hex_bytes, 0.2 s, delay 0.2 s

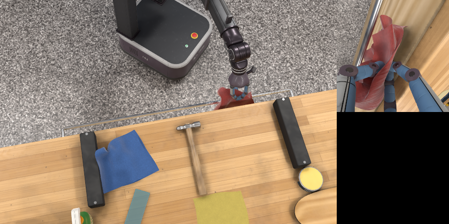R 356 1539 677, 13 88 -45, 10 -47 -88, 14, tips 0 -25 143, 7 -9 146, -2 -8 145. Camera 2419, 2 93 37, 100 -3 0

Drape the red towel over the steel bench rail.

7FD7CC7FC82B7F9801C17800800800800800800800800800
